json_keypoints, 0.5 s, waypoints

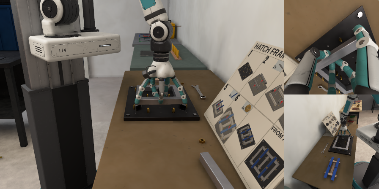R 418 215 929, 0 1 -100, -77 64 0, 20, tips 0 -18 146, 89 -29 145, 9 15 145, -9 15 145, -89 -29 145. Base. Camera 1029 -380 1255, -72 60 -34, 64 77 -1
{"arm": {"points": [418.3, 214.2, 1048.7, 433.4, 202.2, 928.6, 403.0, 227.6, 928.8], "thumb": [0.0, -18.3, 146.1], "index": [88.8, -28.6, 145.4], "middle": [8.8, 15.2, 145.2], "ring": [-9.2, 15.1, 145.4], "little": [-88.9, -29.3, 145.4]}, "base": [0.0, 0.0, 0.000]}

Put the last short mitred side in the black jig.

{"arm": {"points": [418.4, 214.8, 1038.0, 427.8, 207.6, 917.9, 408.9, 223.4, 918.1], "thumb": [0.0, 13.3, 122.6], "index": [89.5, -29.0, 145.0], "middle": [9.9, -10.9, 131.2], "ring": [-10.3, -11.0, 131.4], "little": [-88.7, -29.3, 145.4]}}
